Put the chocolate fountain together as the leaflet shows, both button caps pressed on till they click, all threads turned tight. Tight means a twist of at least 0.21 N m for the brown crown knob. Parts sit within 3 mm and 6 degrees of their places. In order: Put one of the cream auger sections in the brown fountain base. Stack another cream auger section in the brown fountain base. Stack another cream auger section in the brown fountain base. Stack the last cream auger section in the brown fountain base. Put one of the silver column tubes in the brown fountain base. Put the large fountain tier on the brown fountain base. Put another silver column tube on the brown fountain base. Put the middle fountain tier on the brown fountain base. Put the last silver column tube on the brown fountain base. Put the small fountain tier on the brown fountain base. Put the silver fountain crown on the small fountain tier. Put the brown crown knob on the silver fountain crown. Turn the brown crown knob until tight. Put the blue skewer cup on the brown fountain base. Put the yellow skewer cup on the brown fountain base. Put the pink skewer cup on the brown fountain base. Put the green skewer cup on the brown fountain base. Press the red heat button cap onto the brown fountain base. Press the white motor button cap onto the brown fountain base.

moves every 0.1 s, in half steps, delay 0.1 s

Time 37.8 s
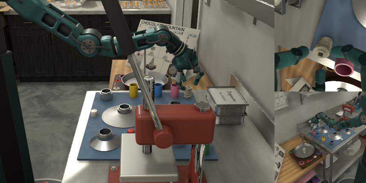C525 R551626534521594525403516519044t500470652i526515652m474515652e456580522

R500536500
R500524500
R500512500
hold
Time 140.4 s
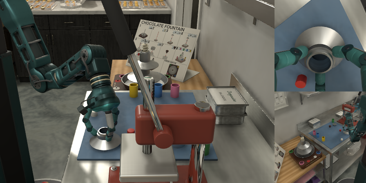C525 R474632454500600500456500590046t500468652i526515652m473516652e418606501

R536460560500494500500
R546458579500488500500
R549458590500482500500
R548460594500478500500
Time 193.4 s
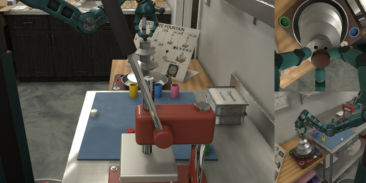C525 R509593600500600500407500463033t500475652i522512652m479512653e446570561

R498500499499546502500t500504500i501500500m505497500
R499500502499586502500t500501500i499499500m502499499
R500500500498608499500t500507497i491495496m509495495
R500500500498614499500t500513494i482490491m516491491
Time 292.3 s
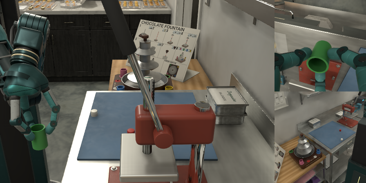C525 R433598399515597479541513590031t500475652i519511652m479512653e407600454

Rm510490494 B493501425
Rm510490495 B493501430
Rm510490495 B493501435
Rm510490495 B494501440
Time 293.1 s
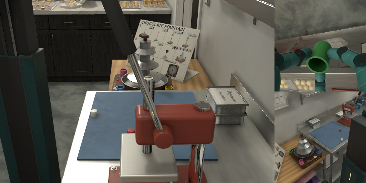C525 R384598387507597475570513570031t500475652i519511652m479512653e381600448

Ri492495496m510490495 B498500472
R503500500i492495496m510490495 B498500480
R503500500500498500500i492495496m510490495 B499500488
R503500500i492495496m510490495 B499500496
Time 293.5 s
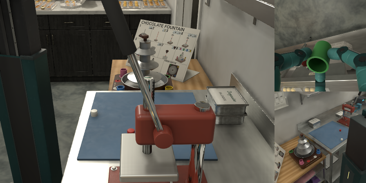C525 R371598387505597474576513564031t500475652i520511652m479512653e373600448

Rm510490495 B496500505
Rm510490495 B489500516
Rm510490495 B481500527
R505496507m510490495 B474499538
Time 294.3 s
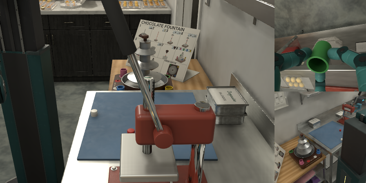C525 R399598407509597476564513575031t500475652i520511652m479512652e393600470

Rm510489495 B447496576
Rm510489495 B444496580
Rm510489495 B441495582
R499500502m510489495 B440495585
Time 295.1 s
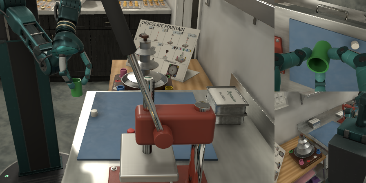C525 R455598484519597482524513596031t500475652i520511652m479512653e422600539

Rm510489495 B448496571
Rm510489495 B453497564
R498500496m510489495 B458497557
Rm510489495 B463498550
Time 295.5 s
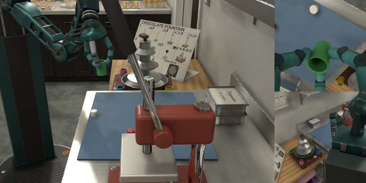C525 R466598521522597486506514599031t500475652i520511652m479512653e423600564

Rm510489495 B470498540
R498500496m510489495 B477498530
Rm510489495 B485499521
Rm510489495 B492499510
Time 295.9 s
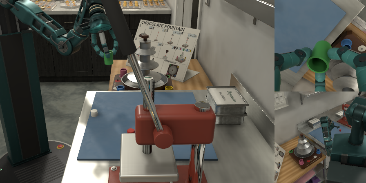C525 R470598547524596488493514599031t500475652i520511652m479512653e422600584

R501502493502500501500i492495497m510489495 B501499508
Rm510489495 B512499517
R503502497m510489495 B524500534
Rm510489495 B535501553
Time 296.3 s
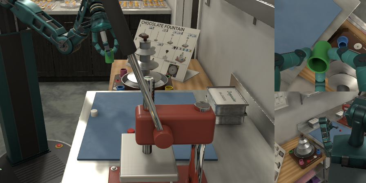C525 R472597550524597490490513599031t500475652i520511653m479512653e426600586

R508504499m510489495 B545502567
Rm510489495 B551503574
R504502501m510489495 B555504579
Rm510489495 B555504579
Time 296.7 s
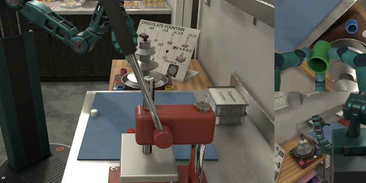C525 R498598561525597494472513595031t500475652i520511653m479512653e446600588

Ri493495496m510489495 B554504575
Ri493495497m510489495 B548504568
Ri493495497m510489495 B541503558
Ri493495497m510489495 B531502542
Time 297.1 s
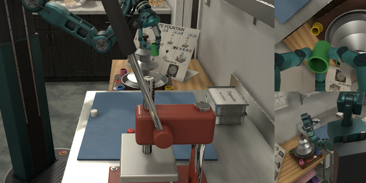C525 R521598576525597499455513588031t500475652i520511652m479512653e462600593

R494496500i493495497m510489495 B519501526
Ri493495497m510489495
R493494496i493495497m510489495
Ri493495497m510489495
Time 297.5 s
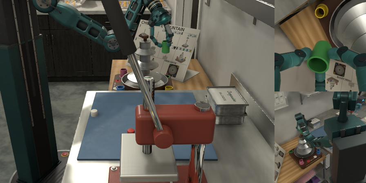C525 R531599586525597501447513584031t500475652i520511653m479512653e470600596

R498498499i493495497m510489495
Ri493495497m510489495
Ri493495497m510489495
Ri493495497m510489495
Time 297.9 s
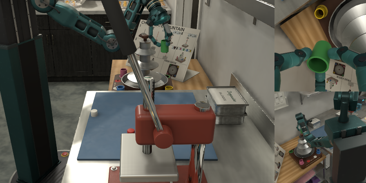C525 R530598585525597501448513584031t500475652i520511653m479512653e470600596

Ri493495497m510489495
Ri493495497m510489495
Ri493495497m510489495
Ri493495497m510489495
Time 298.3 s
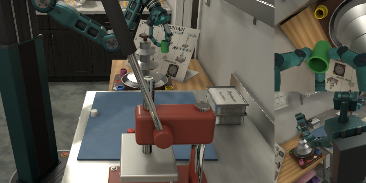C525 R530598585526597501448513584031t500475652i520511653m479512653e470600596

R511504512i493495496m510489494
R525510529i493495496m510489494
R542522552500506500500i493495497m510489495
R555532571500514500500i493495497m509489495
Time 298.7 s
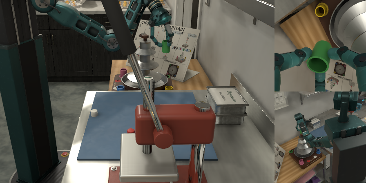C525 R532599587525597501448513584031t500475652i520511652m479512653e471599597

R559540582500522500500i493495497m509489495
R555546587500526500500i493495497m509489495
R544554587500530500500i493495497m509489495
R531560587498532499500i493495497m509489495
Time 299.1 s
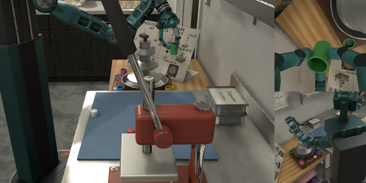C525 R545608605524597497462512592031t500475652i520512652m479512653e473592611

R512568581500534497500i493495497m509489495
R493574576500536497500i493495497m509489495
R469580563501536498500t499510496i493495497m509489495
R451580548500536500500t499510496i493495497m509489495
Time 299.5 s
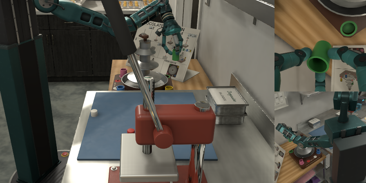C525 R547621620523597491483513598031t500475652i520512652m479512653e472587619

R450574531500530500500t499510496i493495497m509489495
R460562519500524500500t499510496i493495497m509489495
R477552509500514500500t499510496i493495497m509489495
R493544502t499510496i493495497m510489495
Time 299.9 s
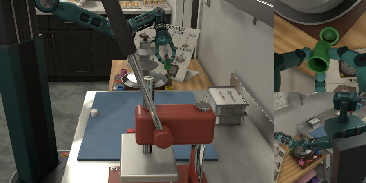C525 R537638628521597485506513599031t500475652i520512652m479512653e467591624

R500530500t499510496i493495497m510489495
Rt499510496i493495497m510489495
R500502500t499510496i493495497m510489495
Rt499510496i493495497m510489495
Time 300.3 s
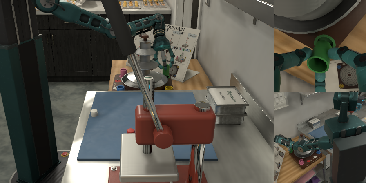C525 R537643628521597485507514599031t500475652i520512652m479512653e467592624

Rt499510496i493495497m510489495
R500504500503500500500t499510496i493495497m510489495
R498510499504500501500t499510496i493495497m510489495
R500514497t499510496i493495497m510489495
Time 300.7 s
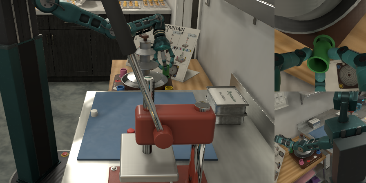C525 R537644628521597486507512599031t500476652i520512652m479512653e467592624

R501514498t499510496i493495497m510489494
R500516500t499510496i493495497m510489494
R500516500t499510496i493495497m510489494
R500516500t499510496i493495497m510489495
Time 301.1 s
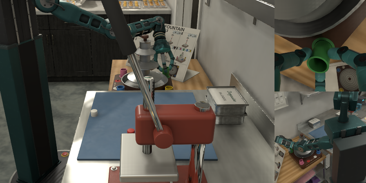C525 R537647628520597487507512599031t500475652i520512652m479512653e467592623

R500512500t499510496i493495497m510489495
R498510499t499510496i493495497m510489495
Rt499510496i493495497m510489495
Rt499510496i493495497m510489495
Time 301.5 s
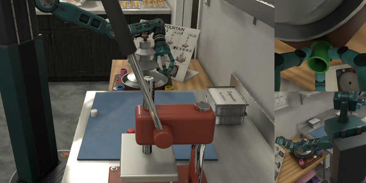C525 R537649628520597487507512599031t500476652i520512652m479512653e467592623

Rt499510496i493495497m510489495
Rt499509496i494495497m509491495
Rt500504499i497498499m504496498
R500500500500502500500t500499500i501500500m499500500
Rt500499500
Rt500498500i502501500m499501500
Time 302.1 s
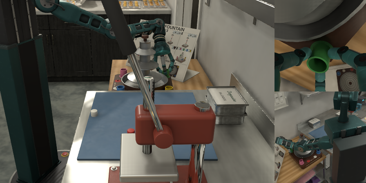C525 R537649628520597487508512599034t500474653i521512652m478513653e467592623

R500498500t500498500i502501500m498501500
R500496500t500496500i504502500m497502500
R500488500i504502500m496502500
R500478500t500498500
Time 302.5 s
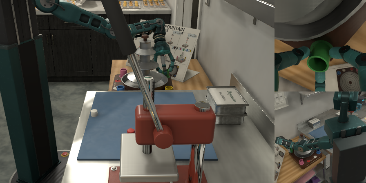C525 R537649628520597487508512599040t500471653i523513652m475514653e467592623

R500468500i502501500m499501499
R500462500
R500462500
R500466500
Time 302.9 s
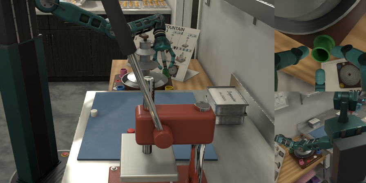C525 R537641628520597487508512599044t500470653i526515653m474515652e467592623

R498478499
hold
hold
R512482492t500502500i499499500
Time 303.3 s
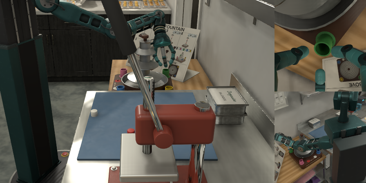C525 R537638628520597487508512599044t500470653i526515653m474515652e468592623

R527462484m501500500
R547448464t500505498i494497498m505497498
R555450445t500502500i498499500m501499500
R557450425t500502500i498499500
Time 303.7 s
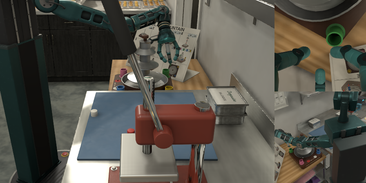C525 R545629621520597487508512599036t500474652i522513652m476514651e474581620

R549456413t500504499i496498498m504498499
R536460402502498501500t500499500i501500500m499501500
R522466398503496505500t500503499i496498499m503498499
R509470394503494508500t500498501i502501501m499500501
